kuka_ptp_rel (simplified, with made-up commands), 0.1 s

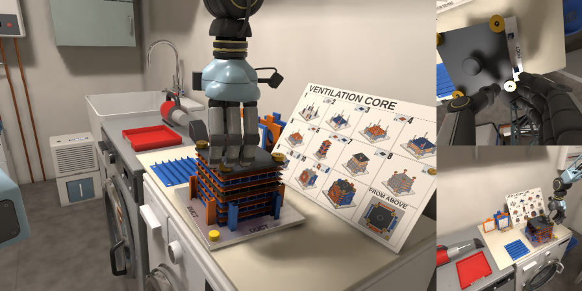R joints 16 13 -10 128 3 40 101, 496 -197 192, 0 0 -100, -62 -79 0, 34, tips 0 -30 176, 30 27 178, 0 28 178, -30 27 178. Torso joints 529. Base. Camera 92 -519 402, 71 60 -36, 65 -76 3

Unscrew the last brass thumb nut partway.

PTP_REL {A1 -0.69, A2 -0.08, A3 -0.82, A4 0.15, A5 0.33, A6 -0.25, A7 9.15}
